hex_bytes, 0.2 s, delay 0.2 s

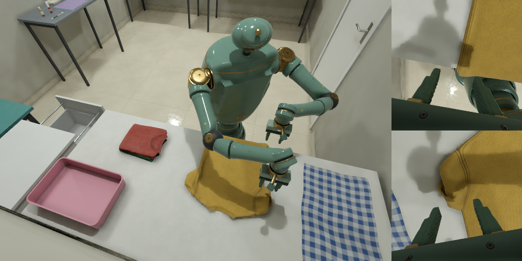R 289 846 358, -2 100 -8, -95 0 30, 55. L 380 866 623, 1 100 0, -94 0 34, 55. Base. Camera 964, -3 78 63, 100 3 0

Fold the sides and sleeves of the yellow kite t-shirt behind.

87379783680382781D8017FF8128357FF7FB7DB7FC800800800
